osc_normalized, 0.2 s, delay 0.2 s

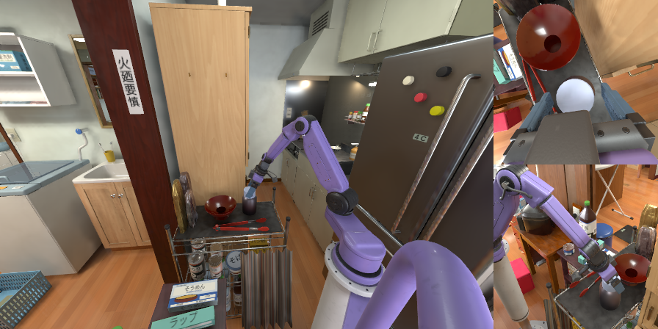R 525 -141 143, 35 23 -91, 55 -84 0, 94. Camera 39 469 647, 58 -70 -41, -77 -64 0

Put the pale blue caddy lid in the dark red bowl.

[0.000, 0.000, 0.000, 0.000, 0.000, 0.000, -0.23]
